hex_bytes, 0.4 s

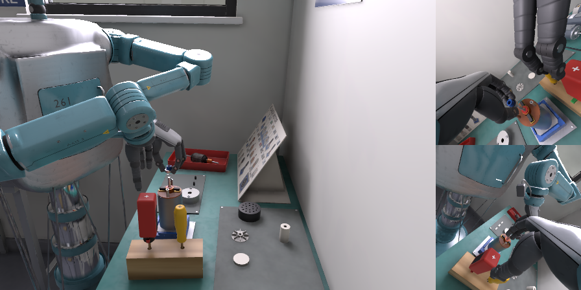R -171 337 640, 1 100 5, -4 -5 100, 78, tips 15 0 124, 24 93 125, 7 94 125. L -131 389 777, 0 100 0, -100 0 5, 15, tips 15 -31 124, 24 -61 125, 6 -59 125. Base. Camera 619, 1 38 93, 100 -1 0

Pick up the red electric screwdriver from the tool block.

8008008008008008002E18008008008008008008008008008138067F9800800800FF17F582580D7FE7F48028017E8806800800800
